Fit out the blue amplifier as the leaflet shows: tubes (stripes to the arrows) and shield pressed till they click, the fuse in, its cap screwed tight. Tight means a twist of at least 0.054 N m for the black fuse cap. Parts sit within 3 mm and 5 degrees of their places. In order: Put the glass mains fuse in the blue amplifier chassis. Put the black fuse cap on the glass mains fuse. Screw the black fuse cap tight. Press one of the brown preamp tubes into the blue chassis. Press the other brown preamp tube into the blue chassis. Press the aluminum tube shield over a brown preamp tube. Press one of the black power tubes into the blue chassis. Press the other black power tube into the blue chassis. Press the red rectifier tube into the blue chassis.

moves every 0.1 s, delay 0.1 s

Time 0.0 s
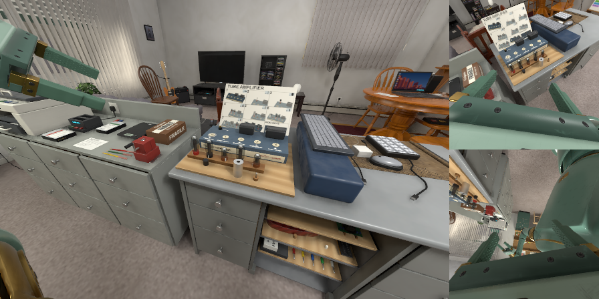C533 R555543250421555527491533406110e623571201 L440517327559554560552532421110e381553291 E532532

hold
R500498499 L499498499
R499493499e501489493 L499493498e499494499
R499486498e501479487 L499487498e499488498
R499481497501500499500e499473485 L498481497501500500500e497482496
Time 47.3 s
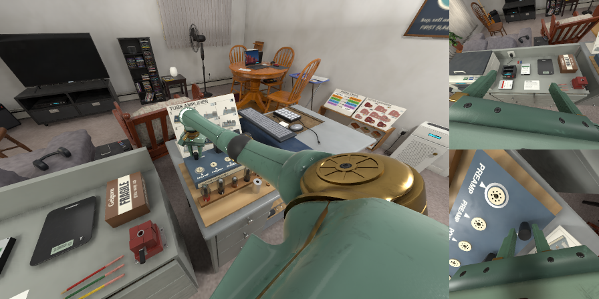C540 R465633388501600499400501504034e516578337 L375516194448554566586532540110e412547121 E450540

R500499500501446500500
R501499500500446500500
R500499500500450500500
R500500500500459501500
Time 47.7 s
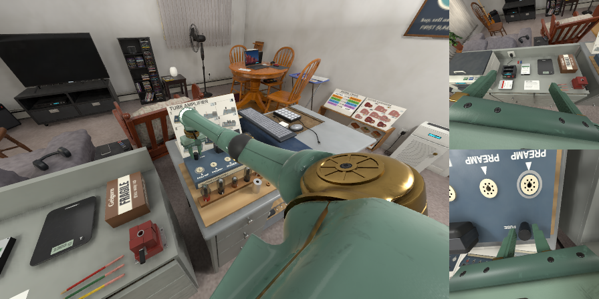C540 R466633388501600500435500424034e517577338 L375516194448554566586532540110e412547121 E450540

R500500500500472501500
R501500500500487500500
hold
hold
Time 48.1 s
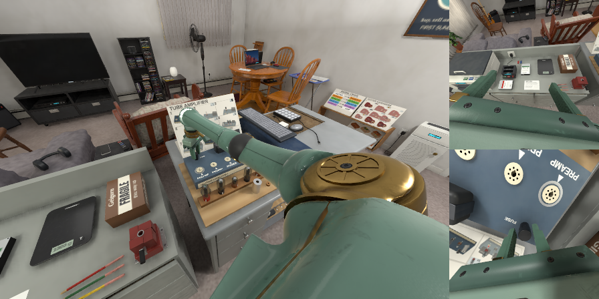C540 R466633388501600500464500407034e517577338 L375516194448554566586532540110e412547121 E450540

hold
R500499500500500500487
hold
hold
hold
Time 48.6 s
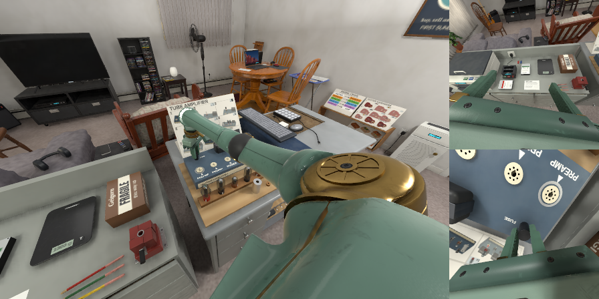C540 R465633388501600500464500407024e517577338 L375516194448554566586532540110e412547121 E450540

R501500501500508500500
R501500501500521500496
R501500501500534500500
R501500501500546500500
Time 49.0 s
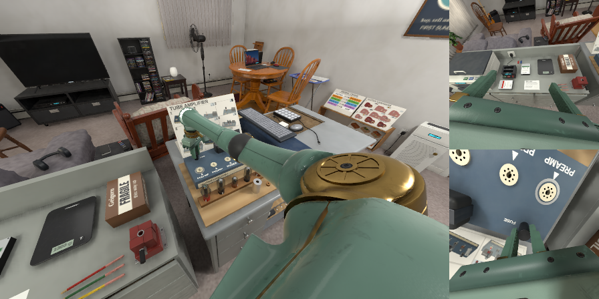C540 R465633388501600499446500416023e517577338 L375516194448554566586532541110e412547122 E450540

R501500500500553499500
R501500500500555499500
R501500500500555499500
R501500500501555499500e501499501
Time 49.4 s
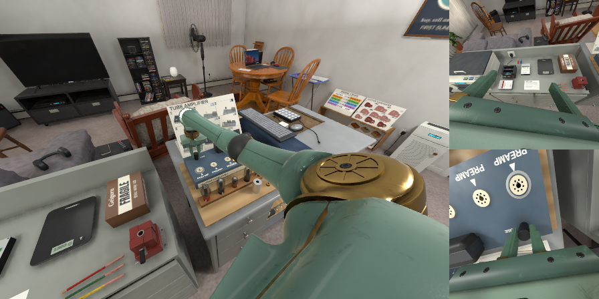C540 R465633388500600499403500476023e516578337 L375516194448554566586532540110e412547121 E450540

R501500500501555499500
R502500500500554500500
R501500500500554500500
R501500500500555499500
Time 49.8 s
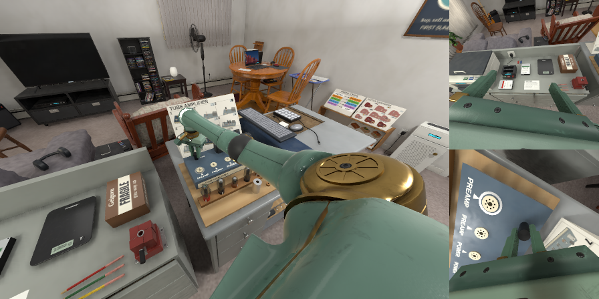C540 R465633388500600500416500554023e516578337 L375516194448554566586532540110e412547121 E450540

R501500500500555499500
R501500500500554499500
R501500500500554499500
R501500500500554500500
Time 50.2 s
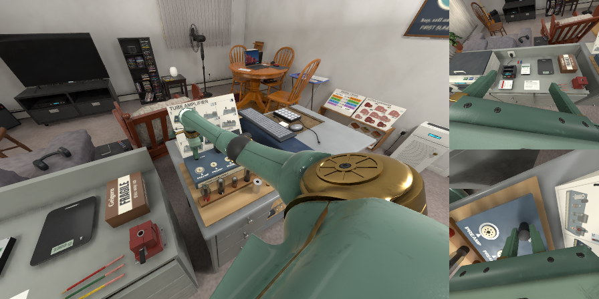C540 R465633388501600500480500598023e515579336 L375516194448554566586532540110e412547121 E450540

R501500500500555500500
R501500500500554500500
R501500500500554500500
R501500500500555500500
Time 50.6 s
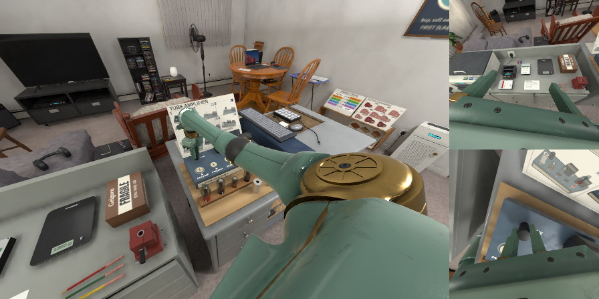C540 R465633388501600500548500588023e514579336 L375516194448554566586532540110e412547121 E450540

R501500500500555499500
R501500500500554499500
R501500500500554500500
R501500500500554500500
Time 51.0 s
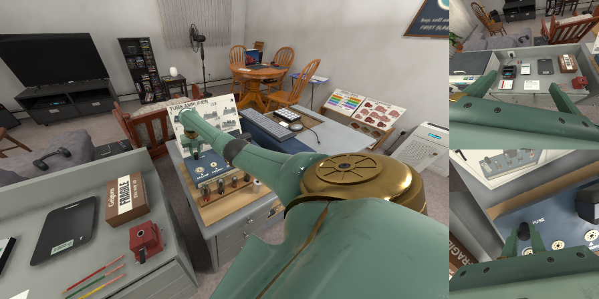C540 R465633389501600500597499526023e513580335 L375516194448554566586532541110e412547121 E450540

R501500500500554500500
R501500500500554499500
R501500500500554499500
R501500500500555500500
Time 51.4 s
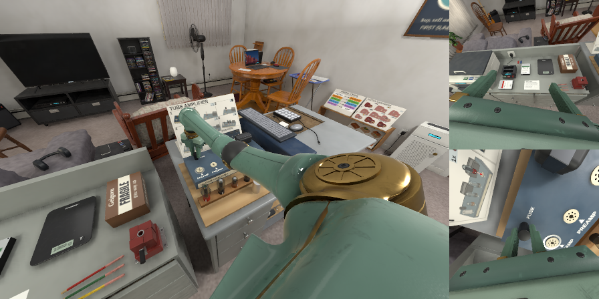C540 R465633389501600499581499441023e511581333 L375516194448554566586532541110e412547121 E450540

R501500500500550500500e499502499
R501501500500541499500
R501501500500528499500
R501500500500513500500
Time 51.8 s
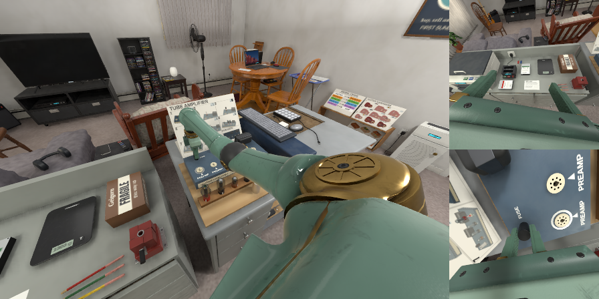C540 R465633389500600499531499405023e510582333 L375516194448554566586532540110e412547122 E450540

hold
R501500500500500500500
hold
R501500500500500500510
hold
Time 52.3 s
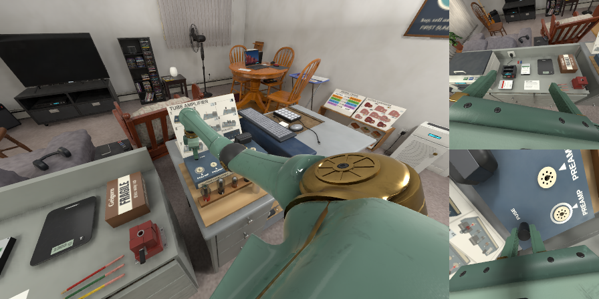C540 R465633389500600500520500402023e510582332 L375516194448554566586532540110e412547121 E450540

hold
hold
R499500500500492500500
R499500500500479500500
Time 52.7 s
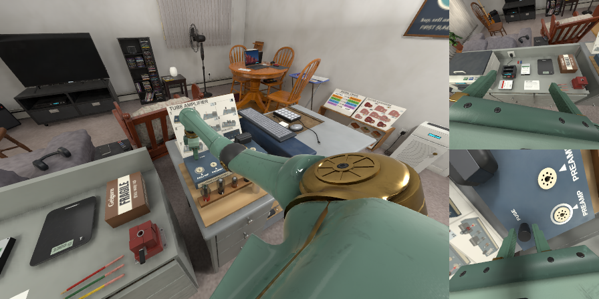C540 R466634389500600500520500402033e510582332 L375516194448554566586532540110e412547121 E450540

R500499500500466500500
R501499500500455500500
R500499500500448501500
R500499500500446501500
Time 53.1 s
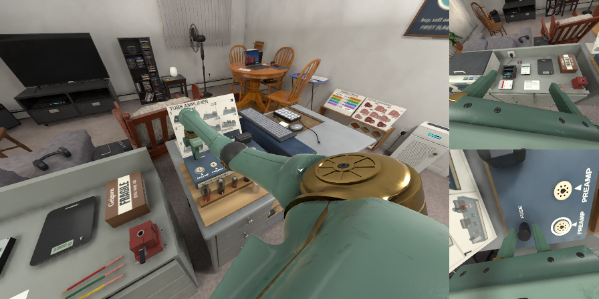C540 R465634389501600500561499421033e511581333 L375516194448554566586532540110e412547121 E450540

R500499500500445500500
R500500499500445500500
R500500500500446501500
R500499500500446501500
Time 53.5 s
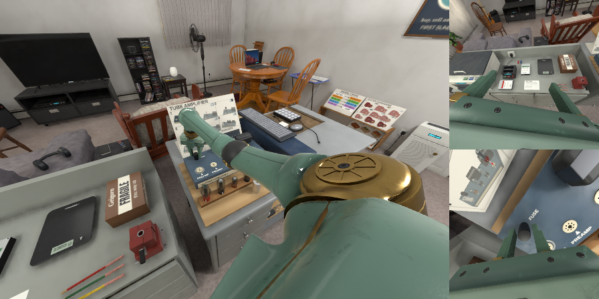C540 R465634388501600500600499499033e513581334 L375516194448554566586532540110e412547121 E450540

R501499500500446500500
R500499499500446500500e505497504
R500500499500445500500
R501500500500445501500
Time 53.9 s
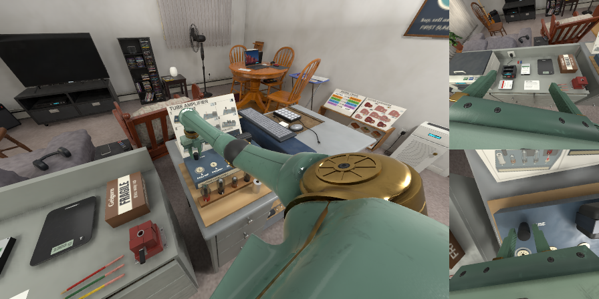C540 R465633388501600500570500571033e514580336 L375516194448554566586532540110e412547121 E450540

R500499500500446501500
R501499500500446500500
R501499500500445500500
R501500499500445500500
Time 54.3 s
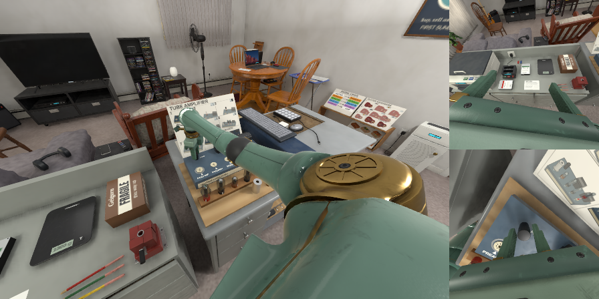C540 R465633388500600500497500600033e515579336 L375516194448554566586532540110e412547121 E450540

R501500499500446501500
R500500500500446501500
R500499500500446501500
R500499500501445500500
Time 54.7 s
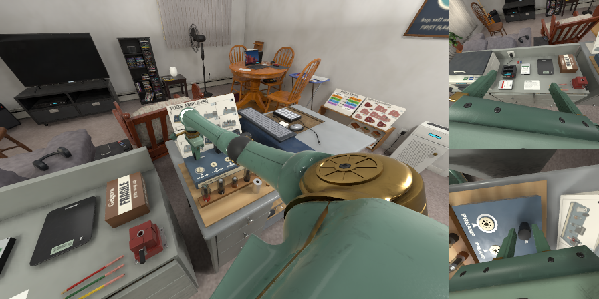C540 R465634388500600499433501575033e516579337 L375516194448554566586532540110e412547121 E450540

R501500500501445500500
R501499500500446501500
R501499500500446501500
R500499500500446500500
